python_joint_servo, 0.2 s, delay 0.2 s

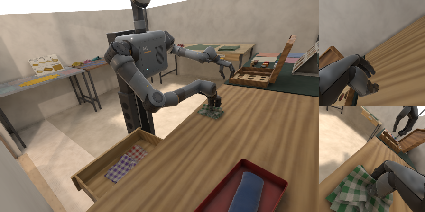R joints 43 11 -72 89 48 -52 -7, 410 206 819, 0 0 -100, 6 100 0, 2, tips 18 41 121, 25 59 124, 6 60 124, -13 56 121. L joints -48 59 21 132 32 -39 38, 410 472 963, 21 3 -98, -96 -19 -21, 28, tips 17 -25 124, 26 -69 125, 6 -69 125, -15 -69 121. Torso joints 706. Base. Camera 749 -716 1379, -58 66 -47, 78 61 -11
right.servo_j([0.754, 0.187, -1.264, 1.551, 0.835, -0.902, -0.129])
right.gripper.move(0.002)
right.move_thumb(0.018, 0.041, 0.121)
right.move_index(0.025, 0.059, 0.124)
right.move_middle(0.006, 0.060, 0.124)
right.move_ring(-0.013, 0.056, 0.121)
left.servo_j([-0.837, 1.025, 0.364, 2.303, 0.559, -0.679, 0.672])
left.gripper.move(0.028)
left.move_thumb(0.017, -0.025, 0.124)
left.move_index(0.026, -0.069, 0.125)
left.move_middle(0.006, -0.069, 0.125)
left.move_ring(-0.015, -0.069, 0.121)
torso.move(0.706)
base.move(0.000, 0.000, 0.000)

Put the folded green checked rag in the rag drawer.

right.servo_j([0.764, 0.196, -1.253, 1.580, 0.839, -0.929, -0.116])
right.gripper.move(0.000)
right.move_thumb(0.019, 0.052, 0.117)
right.move_index(0.024, 0.048, 0.120)
right.move_middle(0.006, 0.055, 0.123)
right.move_ring(-0.013, 0.054, 0.121)
left.move_index(0.025, -0.069, 0.125)
left.move_ring(-0.015, -0.070, 0.121)
